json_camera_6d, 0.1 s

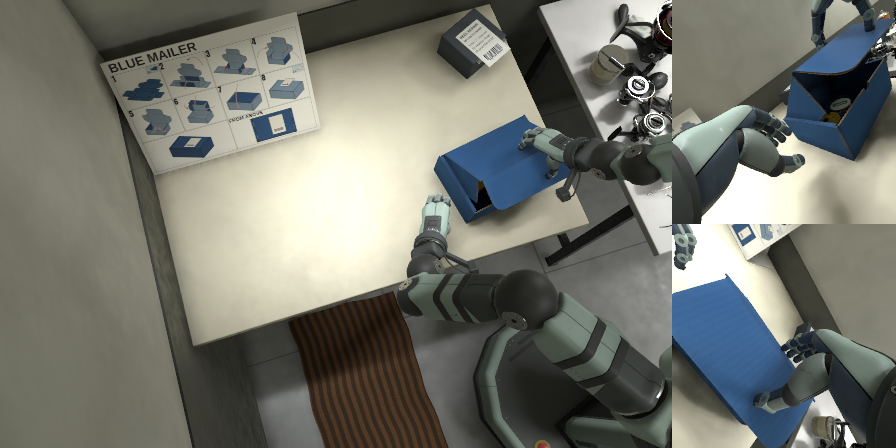R 422 -135 1203, 0 27 96, -58 -78 22, 69, tips 13 -2 104, 17 80 105, 3 80 105, -11 80 102. L 237 -19 1230, 34 -8 94, 3 100 7, 30, tips 12 -18 104, 17 -61 106, 3 -61 105, -11 -62 102. Base. Camera 1291, -1 -28 -96
{"right": {"position": [0.422, -0.135, 1.203], "rotation": [-0.812, 0.562, -0.154, -0.583, -0.783, 0.218], "gripper": 0.069, "thumb": [0.013, -0.002, 0.104], "index": [0.017, 0.080, 0.105], "middle": [0.003, 0.080, 0.105], "ring": [-0.011, 0.080, 0.102]}, "left": {"position": [0.237, -0.019, 1.230], "rotation": [0.941, -0.003, -0.339, 0.030, 0.997, 0.074], "gripper": 0.030, "thumb": [0.012, -0.018, 0.104], "index": [0.017, -0.061, 0.106], "middle": [0.003, -0.061, 0.105], "ring": [-0.011, -0.062, 0.102]}, "base": [0.000, 0.000, 0.000]}

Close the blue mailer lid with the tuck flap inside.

{"right": {"position": [0.421, -0.135, 1.204], "rotation": [-0.812, 0.562, -0.154, -0.583, -0.783, 0.216], "gripper": 0.068, "thumb": [0.013, 0.000, 0.105], "index": [0.018, 0.080, 0.105], "middle": [0.003, 0.080, 0.105], "ring": [-0.011, 0.080, 0.101]}, "left": {"position": [0.236, -0.024, 1.235], "rotation": [0.930, 0.157, -0.333, -0.115, 0.983, 0.144], "gripper": 0.030, "thumb": [0.012, -0.018, 0.104], "index": [0.017, -0.062, 0.105], "middle": [0.003, -0.061, 0.105], "ring": [-0.011, -0.062, 0.102]}, "base": [0.000, 0.000, 0.000]}
